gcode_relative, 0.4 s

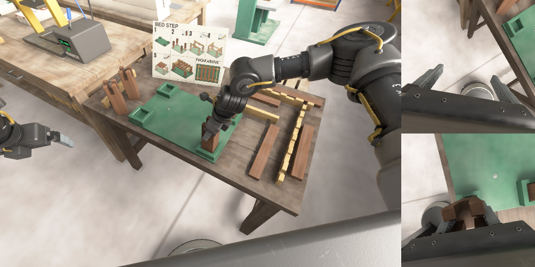R 543 -122 132, 20 24 -95, 77 -64 0, 54. L 476 368 255, 34 3 -94, 9 -100 0, 110. Base. Head -10 53. Camera 123 -13 698, 59 -10 -80, -17 -98 0

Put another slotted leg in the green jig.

T1 G91 G1 X0.4 Y0.5 Z1.9 A0.0 B0.0 C0.0 S71.9
